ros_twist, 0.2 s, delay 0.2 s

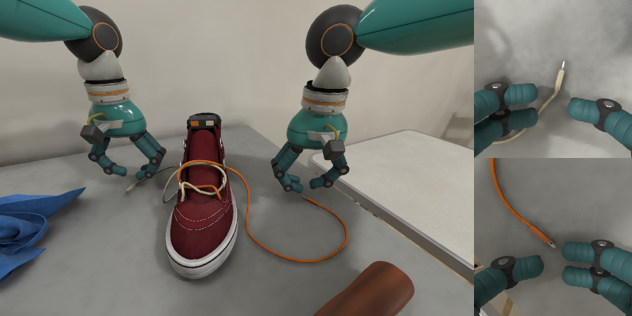R 467 -202 821, 1 0 -100, 20 98 0, 14, tips 0 -16 129, 12 15 131, -12 15 130. L 568 109 824, -1 0 -100, 23 97 0, 23, tips 0 21 129, 12 -20 130, -12 -19 130. Base. Head -12 30. Camera 197 -19 1059, 85 -18 -50, -21 -98 0

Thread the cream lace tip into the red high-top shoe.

right_twist: {linear: {x: -0.036, y: -0.014, z: 0.126}, angular: {x: 0.09, y: -0.17, z: -1.82}}
right_gripper: {position: 0.014}
right_thumb: {thumb_x: 0.000, thumb_y: 0.000, thumb_z: 0.000}
right_index: {index_x: 0.000, index_y: 0.000, index_z: 0.000}
right_middle: {middle_x: 0.000, middle_y: 0.000, middle_z: 0.000}
left_twist: {linear: {x: -0.001, y: -0.002, z: -0.003}, angular: {x: -0.01, y: -0.03, z: -0.04}}
left_gripper: {position: 0.023}
left_thumb: {thumb_x: 0.000, thumb_y: 0.000, thumb_z: 0.000}
left_index: {index_x: 0.000, index_y: 0.000, index_z: 0.000}
left_middle: {middle_x: 0.000, middle_y: 0.000, middle_z: 0.000}
cmd_vel: {linear: {x: 0.000, y: 0.000}, angular: {z: 0.00}}
head: {pan: 0.00, tilt: 0.00}
